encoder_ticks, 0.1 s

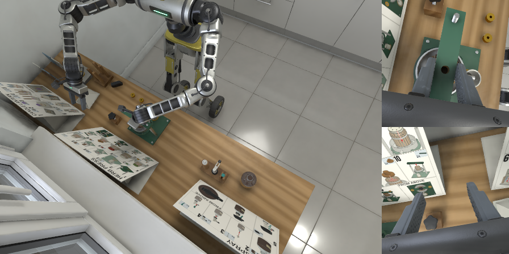R joints 94 41 -99 84 -114 59 52, 630 -222 233, 57 0 -82, 0 -100 0, 62. L joints 67 25 -65 68 -86 75 -58, 540 48 167, -3 -57 -82, -100 6 0, 30. Torso joints 409. Base. Camera 699 616 1128, -24 -29 -93, -51 85 -13
3114,2515,919,3007,757,2721,2636,62,2807,2327,1307,2825,1070,2906,1390,30,409,0,0,2048

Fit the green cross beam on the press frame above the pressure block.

3114,2515,919,3007,757,2721,2636,62,2806,2329,1307,2829,1070,2905,1392,44,409,0,0,2048
